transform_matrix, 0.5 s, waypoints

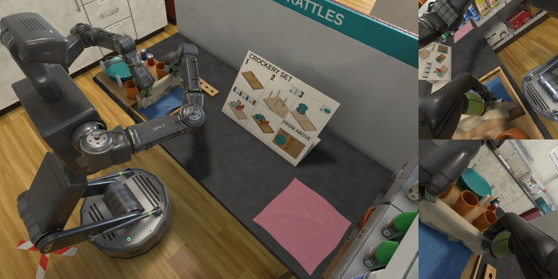R 517 92 904, 10 11 -99, -10 99 10, 0, tips 14 35 125, 25 50 126, 6 49 126, -10 43 56, -22 41 51. L 333 70 896, -7 10 -99, -11 99 11, 0, tips 14 -38 126, 25 -48 125, 7 -51 126, -10 -43 56, -22 -42 51. Base. Camera 18 -760 1753, 37 44 -82, 76 -65 0
right matrix: -0.990 -0.100 0.103 0.517 -0.088 0.990 0.109 0.092 -0.112 0.098 -0.989 0.904; gripper: 0.000; thumb: 0.014 0.035 0.125; index: 0.025 0.050 0.126; middle: 0.006 0.049 0.126; ring: -0.010 0.043 0.056; little: -0.022 0.041 0.051
left matrix: -0.992 -0.105 -0.071 0.333 -0.112 0.989 0.099 0.070 0.060 0.107 -0.992 0.896; gripper: 0.000; thumb: 0.014 -0.038 0.126; index: 0.025 -0.048 0.125; middle: 0.007 -0.051 0.126; ring: -0.010 -0.043 0.056; little: -0.022 -0.042 0.051
base: 0.000 0.000 0.000

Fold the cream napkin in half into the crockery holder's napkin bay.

right matrix: -0.991 -0.099 0.095 0.517 -0.088 0.990 0.113 0.090 -0.106 0.103 -0.989 0.904; thumb: 0.016 0.050 0.121; index: 0.022 0.043 0.123; middle: 0.006 0.042 0.123; little: -0.021 0.041 0.051
left matrix: -0.991 -0.110 -0.075 0.333 -0.117 0.989 0.095 0.066 0.064 0.103 -0.993 0.899; thumb: 0.016 -0.054 0.121; index: 0.022 -0.042 0.123; middle: 0.006 -0.045 0.123
